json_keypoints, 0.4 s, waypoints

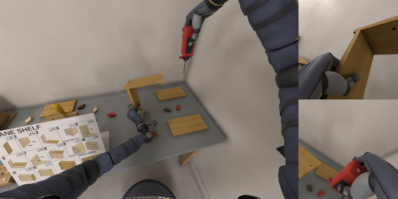R 608 -166 513, 0 0 -100, 98 21 0, 34, tips 21 25 124, 20 76 126, 3 73 124, -12 65 121, -28 71 109. L 593 88 129, 99 -1 -12, -8 -82 -56, 0, tips 35 -45 119, 19 -62 126, 4 -47 119, -11 -50 118, -27 -53 108. Base. Head 0 47. Camera 131 0 672, 68 0 -73, 0 -100 0
{"right": {"points": [608.4, -165.3, 633.1, 581.7, -171.2, 513.2, 634.6, -159.9, 513.0], "thumb": [20.8, 25.5, 124.0], "index": [20.5, 75.7, 125.6], "middle": [3.4, 73.5, 124.3], "ring": [-12.4, 65.3, 120.7], "little": [-27.9, 70.8, 109.2]}, "left": {"points": [473.6, 89.3, 143.5, 592.0, 79.9, 123.7, 593.5, 96.3, 135.0], "thumb": [35.0, -45.3, 119.3], "index": [19.2, -62.3, 125.7], "middle": [3.6, -46.7, 119.3], "ring": [-11.5, -49.8, 118.1], "little": [-26.7, -53.2, 108.3]}, "base": [0.0, 0.0, 0.000], "head": [0.000, 0.821]}

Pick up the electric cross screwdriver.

{"right": {"points": [606.9, -165.4, 634.7, 587.8, -169.7, 514.8, 625.9, -161.6, 514.7], "thumb": [20.5, 76.3, 95.3], "index": [20.5, 39.7, 112.7], "middle": [5.0, 54.4, 116.9], "ring": [-12.3, 61.3, 119.6], "little": [-27.9, 70.7, 109.2]}, "left": {"points": [470.0, 90.3, 136.0, 588.7, 76.6, 121.3, 590.1, 94.8, 129.5], "thumb": [34.6, -43.3, 119.8], "index": [19.3, -64.2, 125.8], "middle": [2.7, -49.0, 119.4], "ring": [-11.5, -51.8, 118.1], "little": [-26.7, -55.2, 108.4]}}
